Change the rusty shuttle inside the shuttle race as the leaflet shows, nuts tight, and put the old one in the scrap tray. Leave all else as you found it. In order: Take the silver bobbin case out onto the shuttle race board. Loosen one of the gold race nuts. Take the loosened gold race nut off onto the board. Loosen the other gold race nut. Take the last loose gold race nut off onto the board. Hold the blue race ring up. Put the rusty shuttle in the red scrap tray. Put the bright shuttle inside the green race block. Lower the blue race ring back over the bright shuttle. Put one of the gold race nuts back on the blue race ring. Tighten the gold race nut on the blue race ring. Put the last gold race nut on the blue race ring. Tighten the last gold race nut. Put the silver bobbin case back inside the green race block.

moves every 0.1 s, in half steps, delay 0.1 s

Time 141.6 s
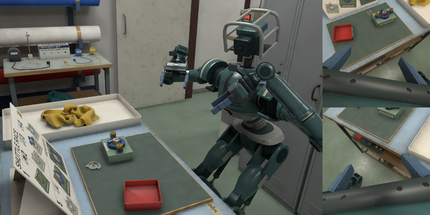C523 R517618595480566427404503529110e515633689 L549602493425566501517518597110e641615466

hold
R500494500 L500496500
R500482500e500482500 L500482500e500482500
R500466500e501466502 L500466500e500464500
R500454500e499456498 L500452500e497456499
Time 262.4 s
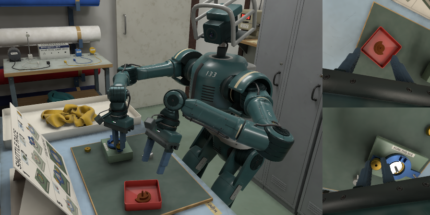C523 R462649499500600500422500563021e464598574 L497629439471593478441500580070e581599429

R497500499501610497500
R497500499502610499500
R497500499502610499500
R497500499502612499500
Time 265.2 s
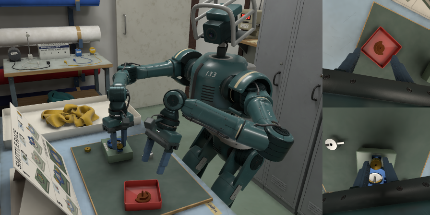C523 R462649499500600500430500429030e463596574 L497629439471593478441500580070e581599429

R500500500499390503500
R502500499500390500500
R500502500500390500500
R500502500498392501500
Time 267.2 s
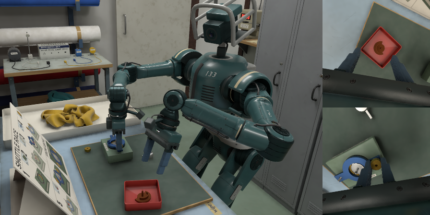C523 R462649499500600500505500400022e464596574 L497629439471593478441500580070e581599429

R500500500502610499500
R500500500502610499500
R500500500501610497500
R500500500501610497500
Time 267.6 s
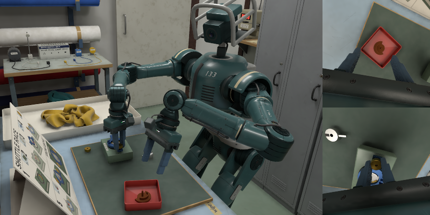C523 R462649499499600500429499429022e464596574 L497629439471593478441500580070e581599429

R499500498501610497500
R499500498502610496500
R499500498502610496500
R497500499502610499500
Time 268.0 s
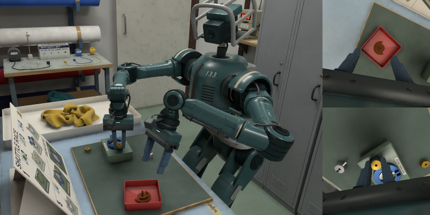C523 R462649499500600500400500505022e464596574 L497629439471593478441500580070e581599429

R497500499502608499500e501512502
R497500499502610499500
R497500499502610499500
R497498499501610497500
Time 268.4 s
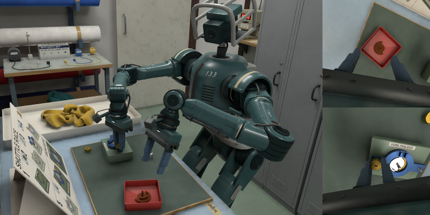C523 R462649499500600500437500578022e464598574 L497629439471593478441500580070e581599429

R497498499501610497500
R497498499502610499500
R497498499502612499500
R497498499502612499500
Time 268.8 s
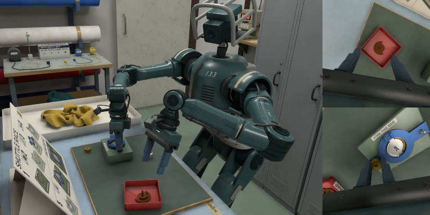C523 R463649498500600500515500599022e464599574 L497629439471593478441500580070e581599429

R497498499502610499500
R497498499502604499500
R497498499502570499500
R498498501502524499510
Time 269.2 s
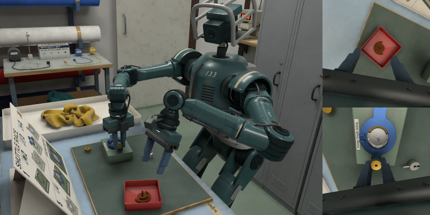C523 R462649498500600500583500556021e464599574 L497629439471593478441500580070e581599429

R498498501500464500509
R498500501500414500500
R500500500500394500500
R502500499498392501500
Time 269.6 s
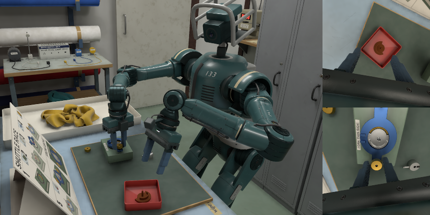C523 R462649499500600500570500571030e464599574 L497629439471593478441500580070e581599429

R500500500498390501500
R498500501498390501500
R500500500498390501500
R500500500498392501500
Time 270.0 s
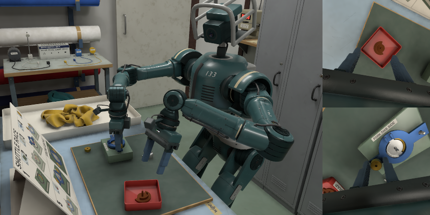C523 R462649499500600500494500600030e464598574 L497629439471593478441500580070e581599429

R500500500498392501500
R500500500498390501500
R500500500498390501500
R500500500498390501500
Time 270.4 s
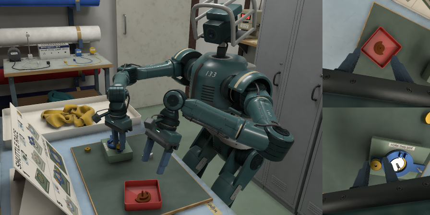C523 R462649499500600500422500563030e464597574 L497629439471593478441500580070e581599429

R500500500498392501500
R500500500498390501500
R500500500498390501500
R500500500498392501500
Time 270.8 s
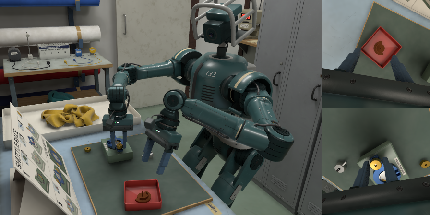C523 R462649499500600500401500484030e464597574 L497629439471593478441500580070e581599429

R500500500498390501500
R500500500498390501500
R500500500498390501500
R500500500498390501500
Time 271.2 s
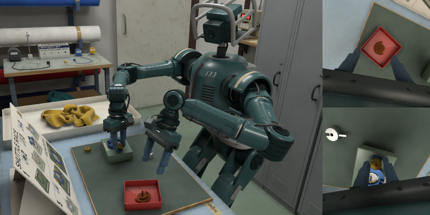C523 R462649499500600500446500416030e464596574 L497629439471593478441500580070e581599429

R500500500498390501500
R500500500498392501500
R500500500498390501500
R500500500498390501500
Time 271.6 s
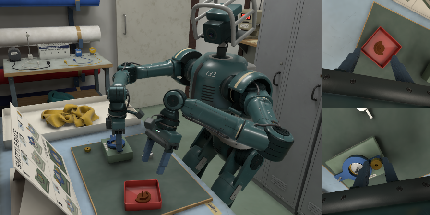C523 R462649499500600500526500403030e463596574 L497629439471593478441500580070e581599429

R500500500499392503500
R500500500499398503500
R502500499500430500500
R502500499500468500482
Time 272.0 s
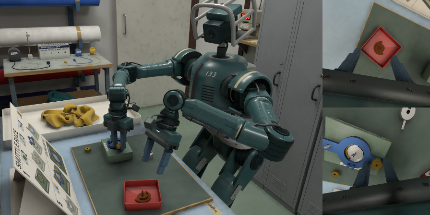C523 R462649499500600500588500453030e463595574 L497629439471593478441500580070e581599429

R500500500500490500500
R500500500500496500500
hold
hold
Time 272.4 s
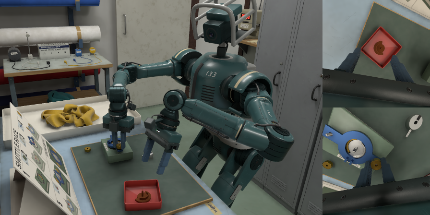C523 R462649498500600500594500467022e464595574 L497629439471593478441500580070e581599429

hold
hold
R498500501500544500500
R498500501502588499500
R498500501502602499500
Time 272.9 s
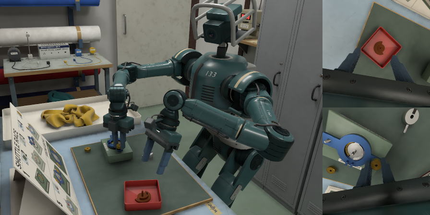C523 R462649498500600500585500447021e464595574 L497629439471593478441500580070e581599429

R500500500502604499500
R500500500501604497500
R500500500501602497500
R500500500501602497500
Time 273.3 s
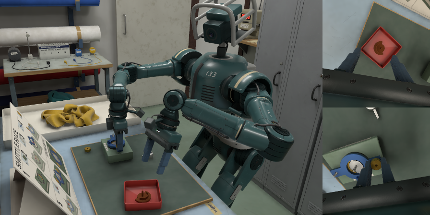C523 R462649498500600500522500402021e464596574 L497629439471593478441500580070e581599429

R500500500502602499500
R500500500502604499500
R500500500502604499500
R500500500501602497500
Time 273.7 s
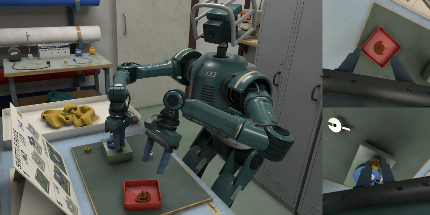C523 R462649499499600500446500416021e464596574 L497629439471593478441500580070e581599429

R500500500501602497500
R500500500502602499500
R499500498502604499500
R499500498502604496500
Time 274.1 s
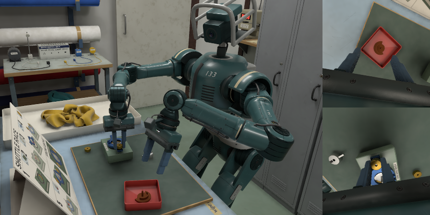C523 R462649499499600500403499478021e463596574 L497629439471593478441500580070e581599429

R499500498501604497500
R497500499501602497500
R497500499501602497500
R497500499501604497500e500508500
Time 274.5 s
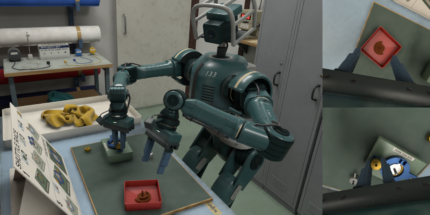C523 R462649499500600500415500553021e464596574 L497629439471593478441500580070e581599429

R497500499502604499500
R497500499502604499500
R497500499502598499500
R497500499500566500500
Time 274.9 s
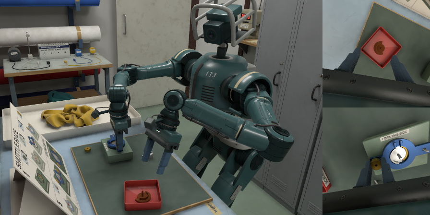C523 R462649499500600500477500597021e464598574 L497629439471593478441500580070e581600429

R497500499500534500500
hold
hold
hold
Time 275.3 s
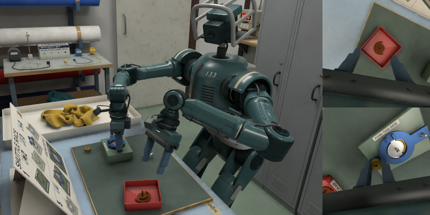C523 R462649499500600500499500600022e464598573 L497629439471593478441500580070e581600429

R497500499500504500514
hold
hold
hold
hold
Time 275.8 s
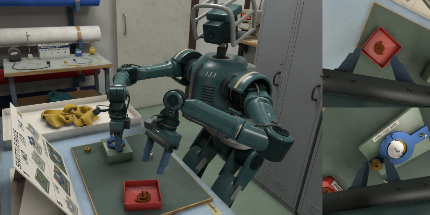C523 R462649498500600500500500600036e464598573 L497629439471593478441500580070e581600429

hold
hold
R501482502
R497464502500494500500
R475462509498466501500
